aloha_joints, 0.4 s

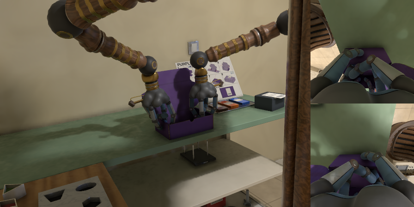R joints 34 74 -109 96 69 -78 -67, 651 -130 891, 0 -9 -100, -69 72 -7, 0, tips 0 36 120, 8 -1 177, -1 26 178, -29 -1 180. L joints 35 83 -117 96 83 -57 -73, 657 111 899, 0 -13 -99, 72 69 -9, 0, tips 0 -35 122, 7 0 178, -3 -40 183, -39 -2 183. Torso joints 465. Base. Camera -369 563 1299, 89 -38 -25, -41 -91 -9
[0.614, 1.450, -2.045, 1.683, 1.444, -1.001, -1.267, 0.00, 0.000, -0.035, 0.122, 0.007, 0.000, 0.178, -0.003, -0.040, 0.183, -0.039, -0.002, 0.183, 0.600, 1.289, -1.902, 1.670, 1.200, -1.366, -1.163, 0.00, 0.000, 0.036, 0.120, 0.008, -0.001, 0.177, -0.001, 0.026, 0.178, -0.029, -0.001, 0.180, 0.465, 0.000, 0.000, 0.000]

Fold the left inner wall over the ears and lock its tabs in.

[0.619, 1.454, -2.048, 1.684, 1.441, -1.006, -1.265, 0.00, 0.000, -0.034, 0.121, 0.007, 0.000, 0.177, 0.001, -0.026, 0.178, -0.026, 0.000, 0.178, 0.601, 1.290, -1.906, 1.663, 1.199, -1.374, -1.162, 0.00, 0.000, 0.034, 0.121, 0.007, 0.002, 0.177, 0.002, 0.030, 0.180, -0.025, 0.003, 0.178, 0.465, 0.000, 0.000, 0.000]
